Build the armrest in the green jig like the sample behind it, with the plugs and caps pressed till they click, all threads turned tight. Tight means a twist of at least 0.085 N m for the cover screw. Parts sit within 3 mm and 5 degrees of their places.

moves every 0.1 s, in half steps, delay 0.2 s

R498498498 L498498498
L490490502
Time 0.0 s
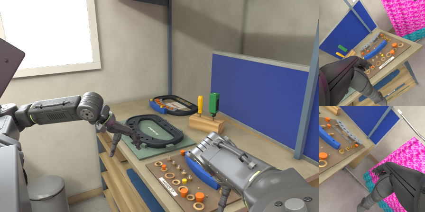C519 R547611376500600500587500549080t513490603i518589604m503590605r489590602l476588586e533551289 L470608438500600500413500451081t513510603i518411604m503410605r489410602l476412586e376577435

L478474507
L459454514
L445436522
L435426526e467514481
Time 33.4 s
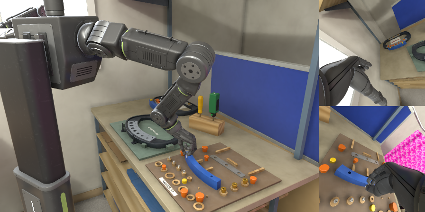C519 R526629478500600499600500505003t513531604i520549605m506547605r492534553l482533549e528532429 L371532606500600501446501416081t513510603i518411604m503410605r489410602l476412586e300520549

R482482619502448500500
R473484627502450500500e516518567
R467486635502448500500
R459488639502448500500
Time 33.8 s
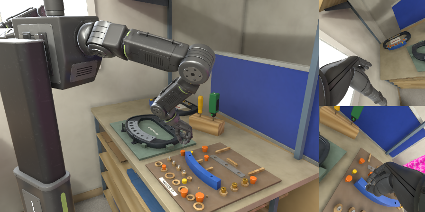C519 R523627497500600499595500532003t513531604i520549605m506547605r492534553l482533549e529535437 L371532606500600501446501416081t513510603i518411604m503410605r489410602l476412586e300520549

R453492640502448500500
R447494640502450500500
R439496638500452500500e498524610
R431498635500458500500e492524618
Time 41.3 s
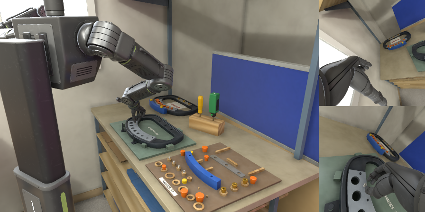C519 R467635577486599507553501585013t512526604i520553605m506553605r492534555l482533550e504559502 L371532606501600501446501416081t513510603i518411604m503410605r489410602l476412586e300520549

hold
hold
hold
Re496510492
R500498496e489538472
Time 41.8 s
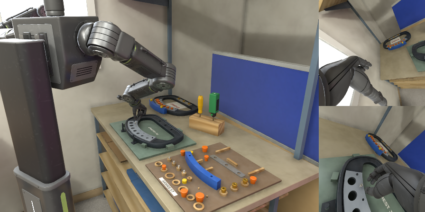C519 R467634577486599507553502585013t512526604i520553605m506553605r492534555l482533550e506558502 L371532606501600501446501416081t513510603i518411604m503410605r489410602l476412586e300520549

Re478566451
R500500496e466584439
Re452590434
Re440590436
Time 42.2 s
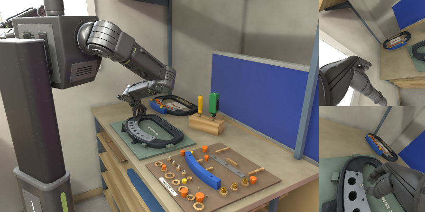C519 R467634577486599507553502585013t512526604i520553605m506553605r492534555l482533550e503565496 L371532606501600500446501416081t513510603i518411604m503410605r489410602l476412586e300520549

Re428586437
Re418580443
Re406572448
Re396566454
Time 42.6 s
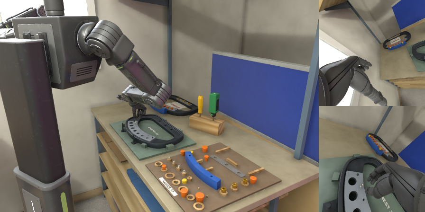C519 R467634577485599506552502585013t512526604i520553605m506553605r492534555l482533550e494579486 L371532606501600500446501416081t513510603i518411604m503410605r489410602l476412586e300520549

R506500490500500498500t500499500i500501500m500501500e399554458
R515496471500488494500e444536452
R526490449500474492500
R537484429500462488500
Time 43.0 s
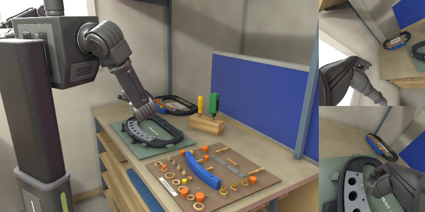C519 R467634576486599506551502586014t512526604i520553605m506553605r492534555l482533550e480587479 L371532606501600500446501416081t513510603i518411604m503410605r489410602l476412586e300520549

R541482417499454486500
R543480412499450486500
R541482409497448486500
R542482407497448486500
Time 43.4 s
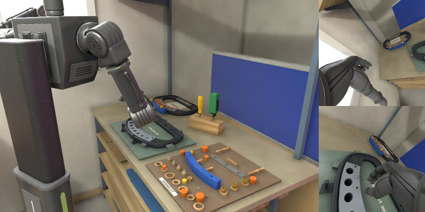C519 R473632565492600504532499595015t512526604i520554605m506553606r492534555l482533550e488587468 L371532606501600501446501416081t513510603i518411604m503410605r489410602l476412586e300520549

R542484407496448488500
R544486406498446490500
R546488406498446494500
R548490404498446498500
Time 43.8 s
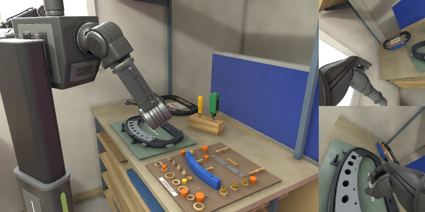C519 R480629551499600501505499600015t512526604i520554605m506553606r492534555l482533550e502580456 L371532606501600500446501416081t513510603i518411604m503410605r489410602l476412586e300520549

R550492404498446500500
R550492404500446502500
R548496404500446502500
R548496404500446502500
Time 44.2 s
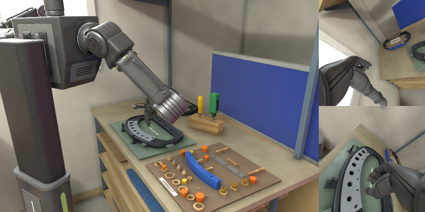C519 R487628537501600500475500597015t512526604i520554605m506553606r492534555l482533550e514567445 L371532606501600501446501416081t513510603i518411604m503410605r489410602l476412586e300520549

R550498404500448502500
R552498404500448500500
R552500404498448500500
R550500404498446500500
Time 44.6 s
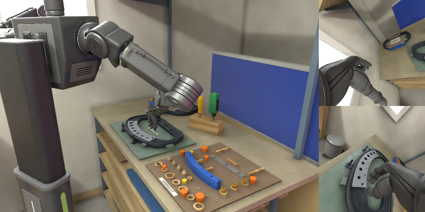C519 R494628524500600500452500588015t512526604i520554605m506553606r492534555l482533550e522553437 L371532606501600501446501416081t513510603i518411604m503410605r489410602l476412586e300520549

R550500404500446502500
R548500406500446502500
R548502406500446502500
R548504406500446500500
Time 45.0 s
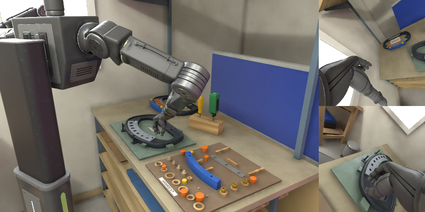C519 R501628509500600500429500571015t512526604i520554605m506553606r492534555l482533550e525544432 L371532606501600501446501416081t513510603i518411604m503410605r489410602l476412586e300520549

R548506404500446500500
R550508400500446500500
R550510396500446500500
R552512392500446500500
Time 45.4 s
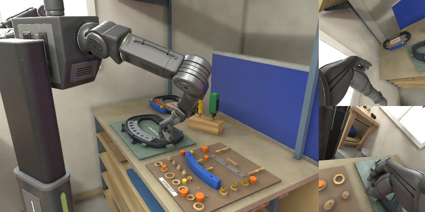C519 R510629493500600500411500545015t512526604i520554605m506553606r492534555l482533550e525540428 L371532606501600501446501416081t513510603i518411604m503410605r489410602l476412586e300520549

R552514392500446500500
R552516394500444500500
R550520400498446500500
R539532421498452500500
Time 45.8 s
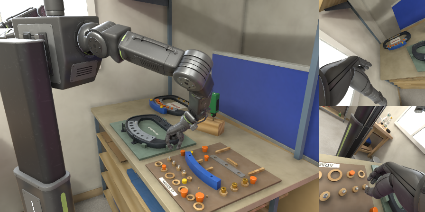C519 R517631479500600501402500521015t512526604i520554605m506553606r492534555l482533550e525536425 L371532605501600501446501416081t513510603i518411604m503410605r489410602l476412586e300520549

R526538447498460500500
R513532470498472500500
R505520486
R500508494
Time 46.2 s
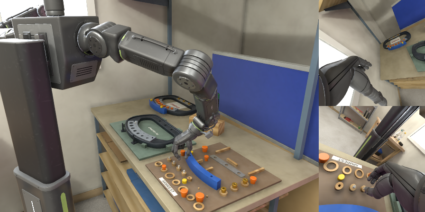C519 R523636467499600500400499495015t512526604i520554605m506553606r492534555l482533550e524539426 L371532605500600501446501416081t513510603i518411604m503410605r489410602l476412586e300520549

R498502498500498498500
hold
hold
hold
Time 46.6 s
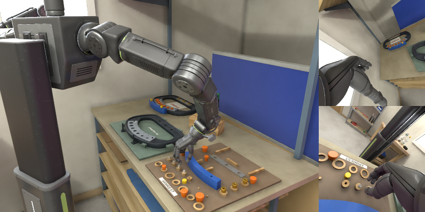C519 R523637467499600500400499492015t512526604i520554605m506553606r492534555l482533550e524540426 L371532606500600501446501416081t513510603i518411604m503410605r489410602l476412586e300520549

hold
hold
hold
R498500500
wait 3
R500514490
R501528482
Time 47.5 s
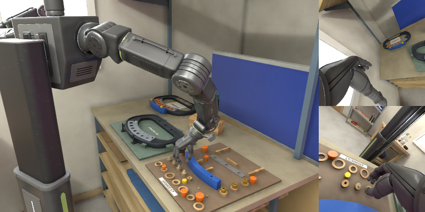C519 R523637467500600500400500492015t512526604i520554605m506553606r492534555l482533550e524540426 L371532606500600501446501416081t513510603i518411604m503410605r489410602l476412586e300520549

R501538480
R499538482
R498534488
R498528492
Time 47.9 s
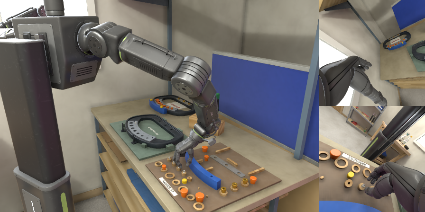C519 R523642465500600500400500492015t512526604i520554605m506553606r492534555l482533550e523543427 L371532606500600501446501416081t513510603i518411604m503410605r489410602l476412586e300520549

R500520496
hold
hold
hold
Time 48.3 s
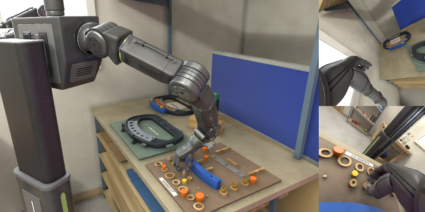C519 R523646464500600500400500492015t512526604i520554605m506553606r492534555l482533550e523546428 L371532606500600501446501416081t513510603i518411604m503410605r489410602l476412586e300520549

hold
Rt500503500i500497500m500497500
Rt500505500i500495500m500494500
Ri500495500
Rt500505500i500494500m500494500
Rt500504500i500494500m499499499
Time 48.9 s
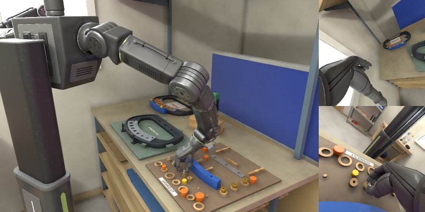C519 R523646464500600500400500492007t512530604i520549605m506550606r492534555l482533550e523546428 L371532606500600501446501416081t513510603i518411604m503410605r489410602l476412586e300520549

Rt500504500i500494500
Rt500501499i500498499m499496498
Rr500500499
Rt501501499l500500499
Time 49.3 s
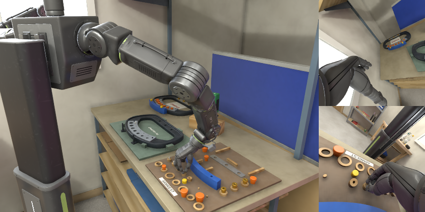C519 R523646464500600500400500492002t512532605i520545606m505549605r492534555l482533550e523546428 L371532606500600501446501416081t513510603i518411604m503410605r489410602l476412586e300520549

hold
Rt500502500r500500499
hold
hold
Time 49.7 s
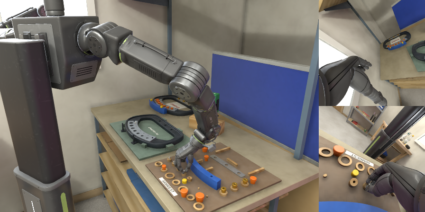C519 R523646464500600500400500492003t513531604i520545605m505547605r492534554l482533549e523546428 L371532606500600501446501416081t513510603i518411604m503410605r489410602l476412586e300520549

R498474498
R496448502
R487422520
R474414543500502500500
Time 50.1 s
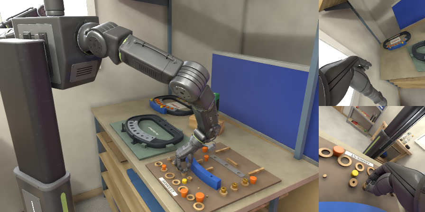C519 R523642464500600500400500492003t513531605i520545605m505547605r492534554l482533549e523544427 L371532606500600501446501416081t513510603i518411604m503410605r489410602l476412586e300520549

R457424574500504500500
R444438602
R433454620500504502500e509524536
R429464627500504502500
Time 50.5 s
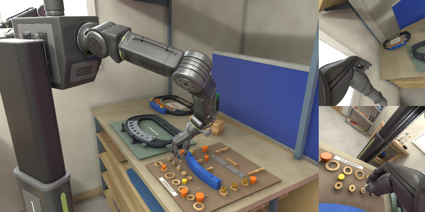C519 R517630475500600500400500493003t513531605i520545605m505547605r492534554l482533549e525538426 L371532605500600501446501416081t513510603i518411604m503410605r489410602l476412586e300520549

R429472629500506500500
R427476629
R427482631502506500500
R425488631
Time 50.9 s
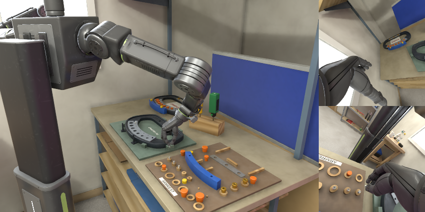C519 R508626493500600499400500496003t513531605i520545605m505547605r492534554l482533549e526545434 L371532606500600501446501416081t513510603i518411604m503410605r489410602l476412586e301520549

R427492633502506500500e490556600
R427496633e490546612
R427498633502506500500e486542618
R427500633e477540621
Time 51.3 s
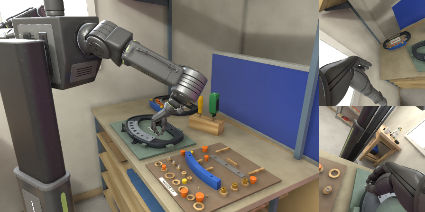C519 R496625514500600500400500498003t513531605i520545605m505547605r492534554l482533549e524555449 L371532606500600501446501416081t513510603i518411604m503410605r489410602l476412586e300520549

R427502631502504500500e475530625
R427504631502504500500e467524629
R427508631500506494500e457520630
R425510631500506488500e445518632
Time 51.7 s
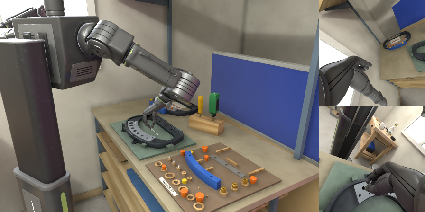C519 R485626534500600500400500500003t513531605i520545605m505547605r492534554l482533549e521560468 L371532606500600501446501416081t513510603i518411604m503410605r489410602l476412586e300520549

R425514631501504482500e433514634
R425518629501504476500e421508633
R429524621501504474500e411502629
R434530610501504474500
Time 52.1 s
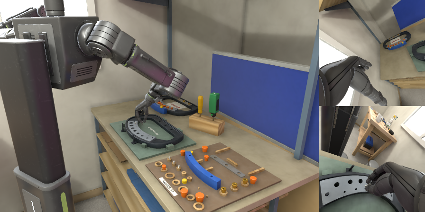C519 R474628555507600499400507503003t513531605i520545605m505547605r492534554l482533549e511562489 L371532606500600501446501416081t513510603i518411604m503410605r489410602l476412586e300520549

R451536580503504478500
R468542551503502482500
R485534523
hold
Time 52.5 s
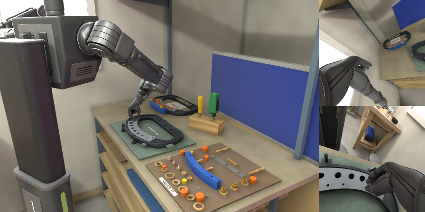C519 R466633570519598498402519505003t513531605i520545605m505547605r492534554l482533549e498563504 L371532606501600500446501416081t513510603i518411604m503410605r489410602l476412586e300520549

hold
hold
hold
hold
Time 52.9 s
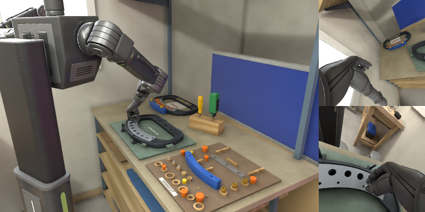C519 R465636571522598499403522505003t513531605i520545605m505547605r492534554l482533549e495563506 L371532606501600501446501416081t513510603i518411604m503410605r489410602l476412586e300520549

hold
hold
R502498494
hold
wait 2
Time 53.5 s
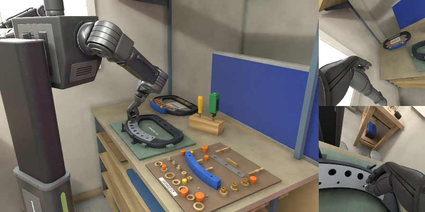C519 R465636571522598499403522505003t513531605i520545605m505547605r492534554l482533549e496563506 L371532606501600501446501416081t513510603i518411604m503410605r489410602l476412586e300520549

hold
R502506496504500498500
R502510494508500496500
R502512492510500498500
R500510494
R498506496
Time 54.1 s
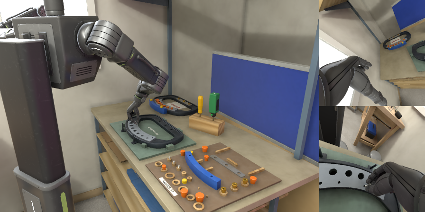C519 R465637571523597501403523505003t513531605i520545605m505547605r492534554l482533549e497564504 L371532606501600500446501416081t513510603i518411604m503410605r489410602l476412586e300520549

R498504498502500504500
R502502498501500516500
R508500496503500528500
R514500495503500534500
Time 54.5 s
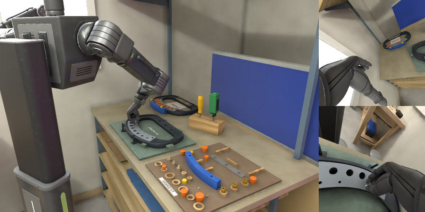C519 R465638571522598503403522506003t513531605i520545605m505547605r492534554l482533549e497565503 L371532606501600501446501416081t513510603i518411604m503410605r489410602l476412586e300520549

R516500497503500534500
R512502496501500524500
R506502496501500514500
R502500498
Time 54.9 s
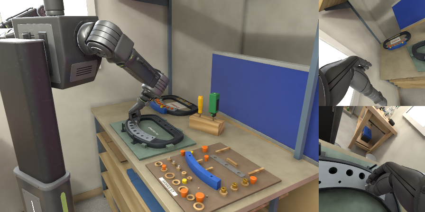C519 R466638570505600504400505506003t513531605i520545605m505547605r492534554l482533549e496567502 L371532606501600501446501416081t513510603i518411604m503410605r489410602l476412586e300520549

hold
hold
hold
R500504496
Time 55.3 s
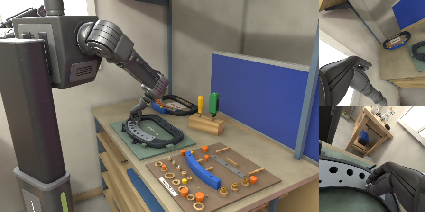C519 R467639570501600505400501506002t513531605i520545605m505547605r492534554l482533549e496567502 L371532606501600501446501416081t513510603i518411604m503410605r489410602l476412586e300520549

R500508496
R500512496
R500512496
R500508498
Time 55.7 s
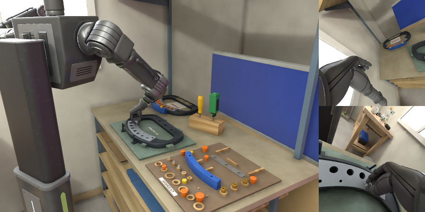C519 R467639570501600505400501506001t512532604i520545605m505546605r492534554l482533549e495567502 L371532606501600501446501416081t513510603i518411604m503410605r489410602l476412586e300520549

Rt500502500i500499500m500499500r500500502l500500501
Rt500504500i500497500m500496500
Rt500504500
Rt500501500i499500500m501500500r499500500
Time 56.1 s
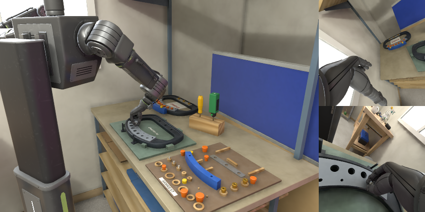C519 R467641570501600505400501506000t513533604i520545605m505545605r492534555l482533549e494567502 L371532606501600501446501416081t513510603i518411604m503410605r489410602l476412586e300520549

Rt500502499i499499500m501500500r500500499
Rl500500499
Rt500499500i500501500m500501500
Rt500495500i501505500m500505500l501500500
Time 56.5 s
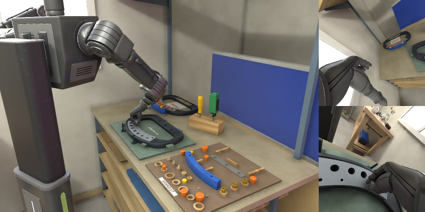C519 R467641570501600505400501506000t513535604i520544605m506544605r492534555l482533550e494567502 L371532606501600501446501416081t513510603i518411604m503410605r489410602l476412586e300520549

Rt500492500i501509500m500508500r500500501
Rt500492500m500508500l500500501
Ri500507500m499507500
Ri499503500m499503500
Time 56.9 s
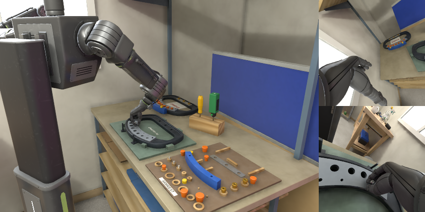C519 R467641570501600505400501506007t512530604i520549605m506549605r492533555l483533549e494567502 L371532606501600501446501416081t513510603i518411604m503410605r489410602l476412586e300520549

Ri499500500m500501500
Rm500499500
Ri500499500
R500498496
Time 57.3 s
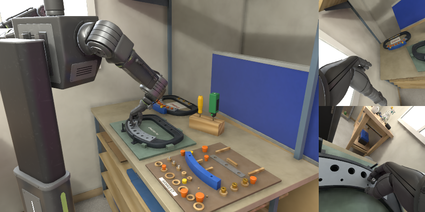C519 R467641570501600505400501506014t513526604i520553605m505553605r492534556l482533550e494567502 L371532606501600501446501416081t513510603i518411604m503410605r489410602l476412586e300520549

R500490496
R500482498
R500472504
R502466510
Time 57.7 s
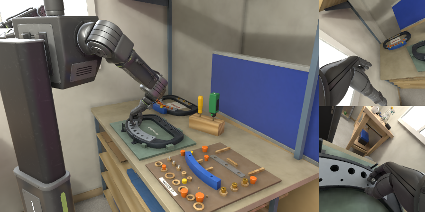C519 R467640570501600505400501506014t513526604i520553605m505553605r492534556l482533550e495567502 L371532606501600501446501416081t513510603i518411604m503410605r489410602l476412586e300520549

R501464514
R501464514
R502474510
hold
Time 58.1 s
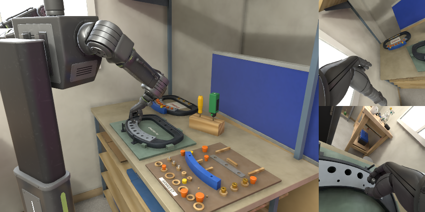C519 R467636572501600505400501506014t513526604i520553605m505553605r492534556l482533550e496565503 L371532606501600501446501416081t513510603i518411604m503410605r489410602l476412586e300520549

hold
R500496498
hold
hold
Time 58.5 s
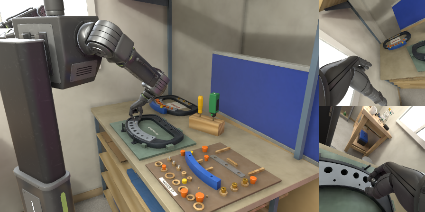C519 R467633573501600505400501506014t513526604i520553605m505553605r492534556l482533550e497565503 L371532606501600501446501416081t513510603i518411604m503410605r489410602l476412586e300520549

hold
R500512488496500502500t500499500i500501500m500501500
R499524480492500502500
R499530478490500502500
R499530480
R499526486
